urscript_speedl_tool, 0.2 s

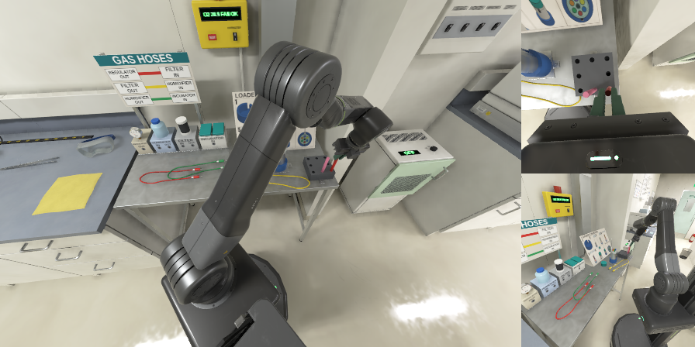R 325 523 511, -4 94 34, 99 0 11, 10. Base. Camera 664, 0 78 63, 100 0 0

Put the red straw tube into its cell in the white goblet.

speedl(in_tool([0.050, 0.002, -0.131, 0.00, 0.00, 0.00]), a=5)
rq_move(254)
set_base([0.000, 0.000, 0.00])
